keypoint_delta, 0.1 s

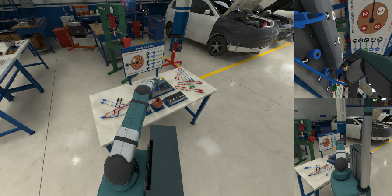R 121 693 903, 57 74 36, -39 -14 91, 4, tips 13 34 124, 19 60 125, 6 45 63. Base. Head -85 45. Camera 1628, 0 71 71, 100 0 0

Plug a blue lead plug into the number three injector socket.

R505510507501495507504497498t504524490i501476489m500500500 B500500500 E499500
